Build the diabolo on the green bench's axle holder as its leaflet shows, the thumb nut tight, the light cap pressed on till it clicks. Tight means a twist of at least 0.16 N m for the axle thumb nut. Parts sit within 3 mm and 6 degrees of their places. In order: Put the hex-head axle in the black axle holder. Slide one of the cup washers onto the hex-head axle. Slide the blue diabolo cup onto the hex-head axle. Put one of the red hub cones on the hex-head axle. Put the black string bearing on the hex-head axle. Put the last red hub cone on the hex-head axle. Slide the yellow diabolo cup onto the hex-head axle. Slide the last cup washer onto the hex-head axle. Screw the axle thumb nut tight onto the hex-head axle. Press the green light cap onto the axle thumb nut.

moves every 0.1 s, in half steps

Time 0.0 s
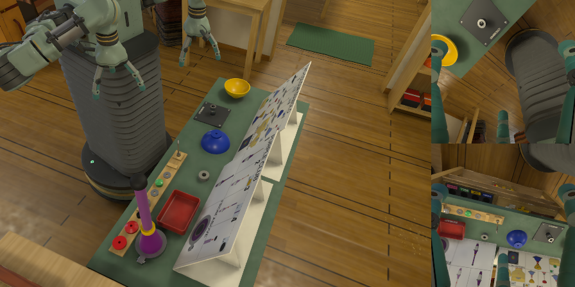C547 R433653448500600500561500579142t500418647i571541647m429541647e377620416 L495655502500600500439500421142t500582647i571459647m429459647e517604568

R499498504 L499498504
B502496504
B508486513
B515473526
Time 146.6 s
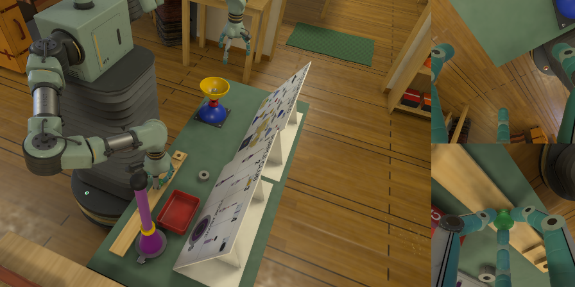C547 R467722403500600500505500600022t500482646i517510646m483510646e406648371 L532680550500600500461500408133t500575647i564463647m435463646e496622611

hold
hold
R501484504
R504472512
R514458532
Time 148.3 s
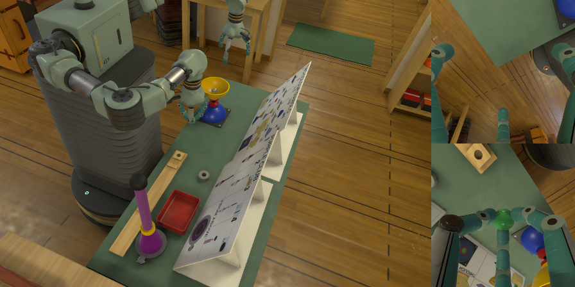C547 R494692457500600499505501600022t500482646i517510646m483510646e451635399 L532680550500600500461500408133t500575647i564463647m435463646e496622611

R552442613
R554444612
R552448613
R552456613
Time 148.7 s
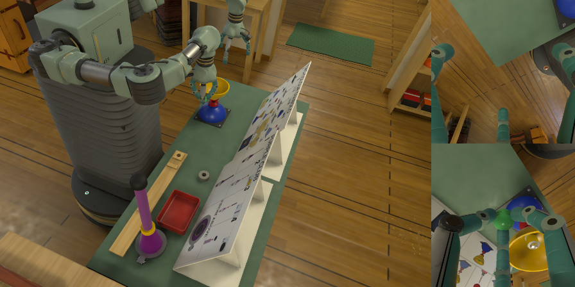C547 R504683477500600499505501600022t500482646i517510646m483510646e462629418 L532680550500600500461500408133t500575647i564463647m435463646e496622611

R552468613
R547484603
R541496590
R528506565
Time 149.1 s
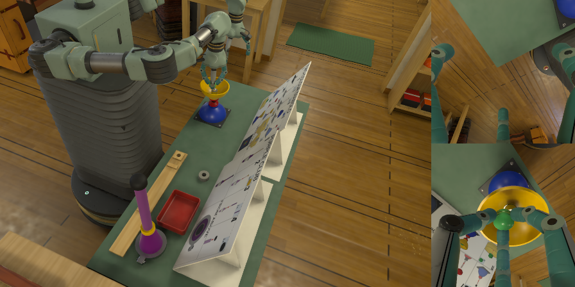C547 R512681495499600499505501600022t500482646i517510646m483510646e469626437 L532681550500600500461500408133t500575647i564463647m435463646e496622611

R519512544
R507512522
hold
hold
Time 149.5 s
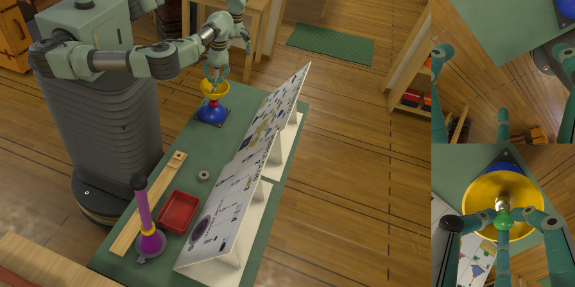C547 R514683499500600500505500600022t500482646i517510646m483510646e470627444 L532680550500600500461500408133t500575647i564463647m435463646e496622610

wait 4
R497496497
hold
hold
R496498499
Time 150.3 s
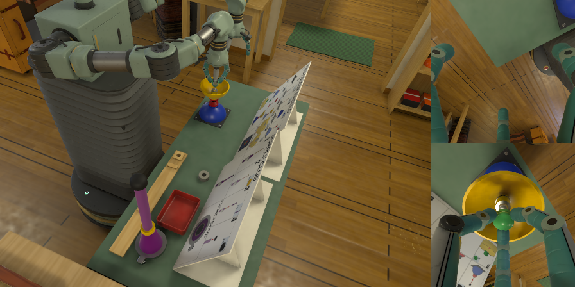C547 R514683499500600500505500600022t500482646i517510646m483510646e470627444 L532680550500600500461500408133t500575647i564463647m435463646e496622610

hold
R496498499
hold
R496504499t500512494i485493492m515490492
R497516497i484493492
R497524497m516490491
R497524497t500512494i485492492
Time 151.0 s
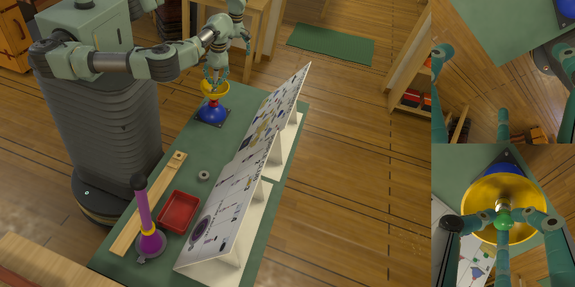C547 R514685499500600500505500600022t500482646i517510646m483509647e471629443 L532680550500600500461500408133t500575647i564463647m435463646e496622610

R496518499
R496512499
R496508499
R496506499
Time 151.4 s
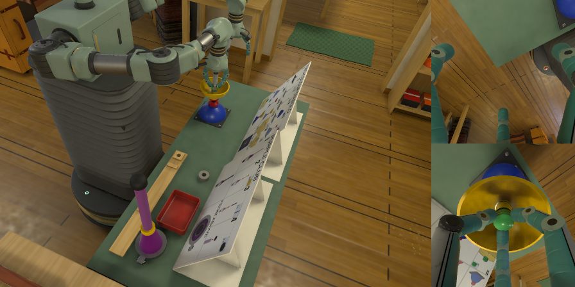C547 R514688499500600500505500600022t500482646i517510646m483509646e471631443 L532680550500600500461500408133t500575647i564463647m435463646e496622610

R496508499
R496508499
R496510499
R498510499
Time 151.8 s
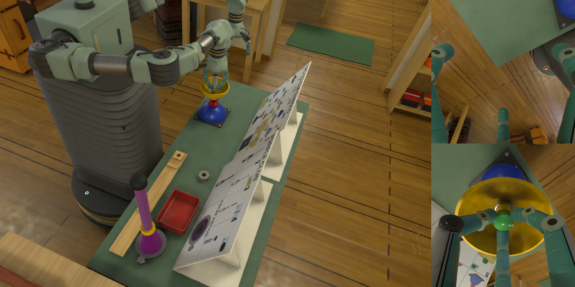C547 R514690499500600500505500600022t500482646i517510646m483509646e471632443 L532680550500600500461500408133t500575647i564463647m435463646e496622610

R496514499
R496516499
R496518499
hold
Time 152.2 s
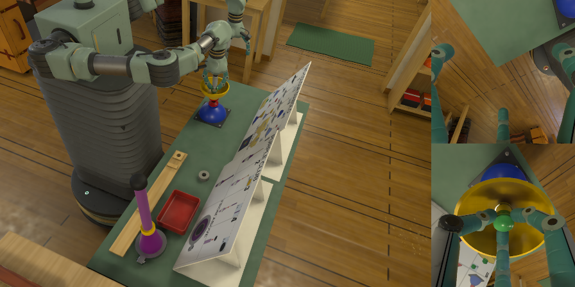C547 R514690499501600500505500600021t500482645i517510645m483509646e471633443 L532680550500600500461500408133t500575647i564463647m435463646e496622610

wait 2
R496506499
R496498499
R496490499
R496484499
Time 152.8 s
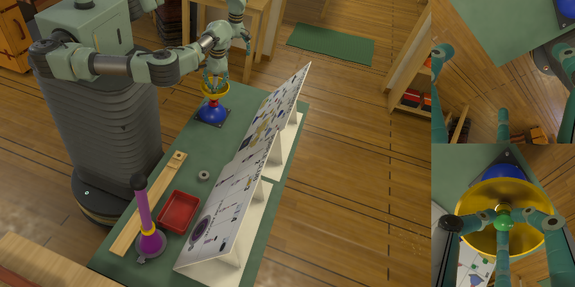C547 R514690499500600500505500600022t500482646i517510646m483509646e471632443 L533681550500600500461500408133t500575647i564463647m435463646e496622610

R496484499i485491492m517491492
hold
hold
hold
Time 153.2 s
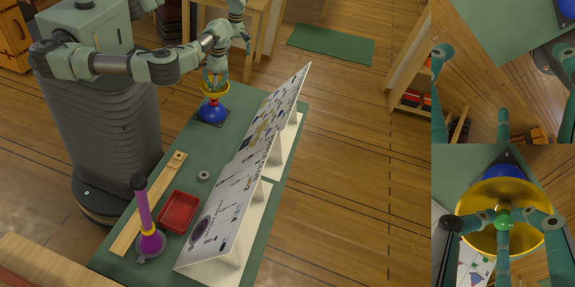C547 R514689499500600500505500600022t500482646i517509646m483510646e471631443 L532680550500600500461500408133t500575647i564463647m435463646e496622611

hold
R498500499
R496504499t500509496i488494494m512492493
Rt500503499i496498498m504497498
Rt500499500i501500500m499500500
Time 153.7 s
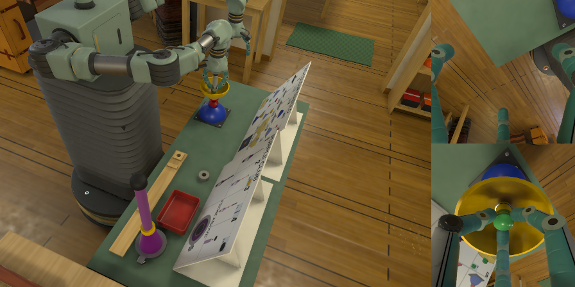C547 R514690499500600500505500600023t500481646i518510646m482510647e471632443 L532680550500600500461500408133t500575647i564463647m435463646e496622611

Rt500498500i502501500m499501500
Rt500497500i503501500m498502500
R498496499t500496500i503502500m497502500
Rt500496500i503502500m496503500
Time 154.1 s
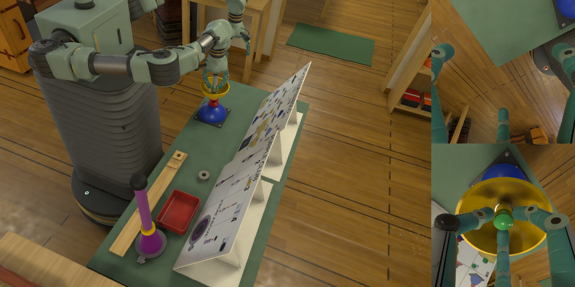C547 R514689499500600500505500600030t500477646i521511646m480512647e471632443 L532680550500600500461500408133t500575647i564463647m435463646e496622611

Rt500496500m497502500
hold
Ri501501500
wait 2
R496476499
R496456499
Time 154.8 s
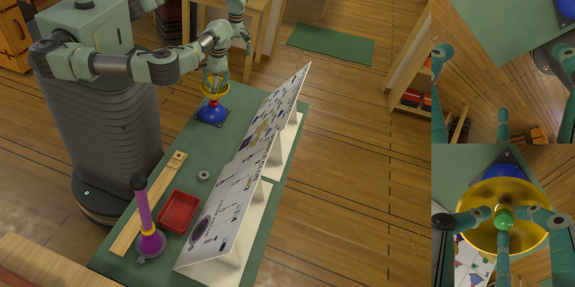C547 R514689499500600500505500600036t500474646i523513646m477513647e471631443 L532680550500600500461500408133t500575647i564463647m435463646e496622610

R493448491
R488456481t500499500m499500500
R476470458
R465480435
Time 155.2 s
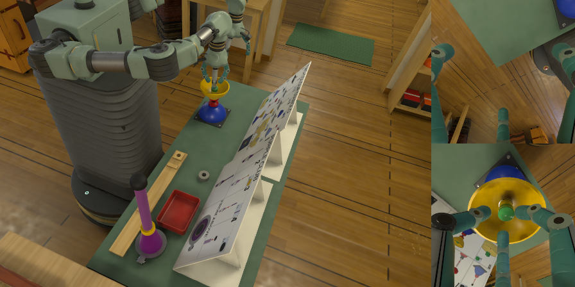C547 R513681496500600500504500600037t500473646i523513646m477513647e470626440 L532680550500600500461500408133t500575647i564463647m435463646e496622610

R453488410
R444494392i501501501m500501500
R437496381
R436498379i501501500
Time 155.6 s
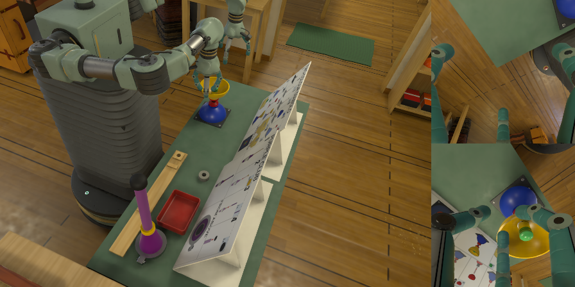C547 R504680479501600500505500600038t500473646i524514647m477514647e463625421 L532680550500600500461500408133t500575647i564463647m435463646e496622610

R439498382
R442498391t500499501m499500500
R451498409t500499500
R461498429
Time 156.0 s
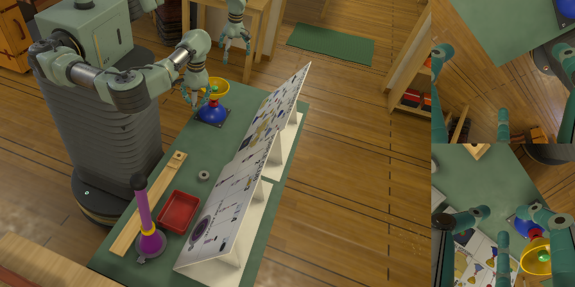C547 R495680460501600500505500600039t500472647i524514646m476514647e453625403 L532680550500600500461500408133t500575647i564463647m435463646e496622611

R476498458
R488498479
hold
hold
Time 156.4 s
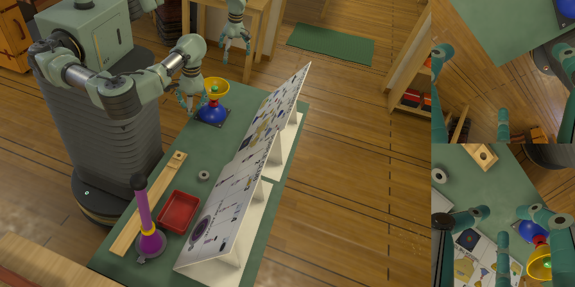C547 R492680454500600500504500600039t500472646i524514646m476514647e449625399 L532680550500600500461500408133t500575647i564463647m435463646e496622611

hold
hold
hold
hold
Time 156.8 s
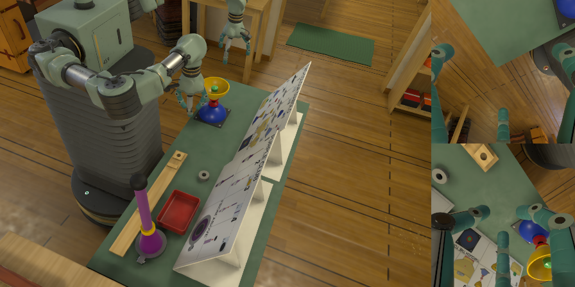C547 R492680454500600500505500600039t500472646i524514646m476514647e449625399 L532680550500600500461500408133t500575647i564463647m435463646e496622611

hold
hold
hold
hold
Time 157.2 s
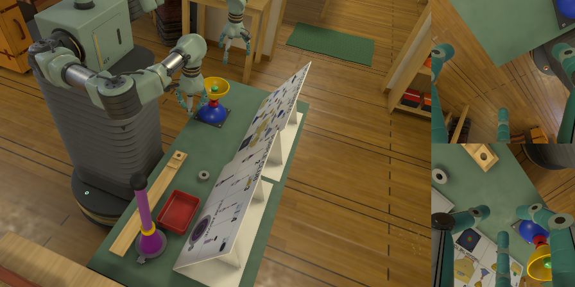C547 R492680454500600500505500600039t500472646i524514646m476514647e449625399 L532680550500600500461500408133t500575647i564463647m435463646e496622611

done
